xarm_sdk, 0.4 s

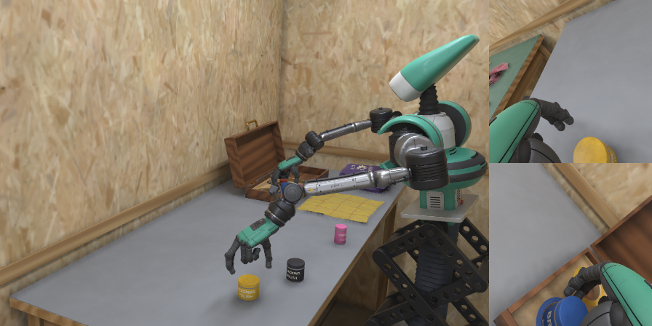R 576 9 57, 0 0 -100, 89 47 0, 52, tips 15 13 124, 24 80 125, 6 80 126, -10 40 66, -22 39 59. L 271 725 90, 0 -1 -100, -65 -76 1, 83, tips 15 2 125, 23 -96 125, 6 -96 125, -10 -40 66, -21 -40 60. Base. Camera -377 1721 690, 54 -80 -26, -82 -57 2
right.set_servo_cartesian([576.0, 9.0, 57.1, -179.8, 0.1, 117.7])
right.set_gripper_position(464)
right.move_thumb(15.2, 12.9, 124.3)
right.move_index(23.9, 80.1, 125.3)
right.move_middle(6.4, 80.5, 125.7)
right.move_ring(-9.6, 40.1, 65.9)
right.move_little(-21.5, 39.5, 59.0)
left.set_servo_cartesian([270.7, 725.0, 90.3, 179.6, 0.0, -40.3])
left.set_gripper_position(734)
left.move_thumb(15.0, 2.2, 124.6)
left.move_index(23.5, -95.8, 125.4)
left.move_middle(6.0, -95.8, 125.0)
left.move_ring(-9.6, -40.2, 65.9)
left.move_little(-20.9, -39.5, 59.5)
base.move(0.0, 0.0, 0.0)

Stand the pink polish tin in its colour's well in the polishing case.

right.set_servo_cartesian([562.2, 19.4, 95.0, -179.8, 0.1, 120.3])
right.set_gripper_position(561)
right.move_thumb(15.2, 6.9, 124.3)
right.move_index(23.9, 86.2, 125.3)
right.move_middle(6.4, 86.5, 125.7)
right.move_ring(-9.6, 40.2, 65.9)
right.move_little(-21.3, 39.5, 58.7)
left.set_servo_cartesian([270.6, 725.0, 90.3, 179.6, 0.0, -40.3])
left.set_gripper_position(732)
left.move_thumb(15.0, 2.1, 124.6)
left.move_index(23.5, -95.7, 125.5)
left.move_middle(6.2, -95.9, 125.8)
left.move_ring(-9.6, -39.5, 65.2)
left.move_little(-20.7, -39.5, 59.6)
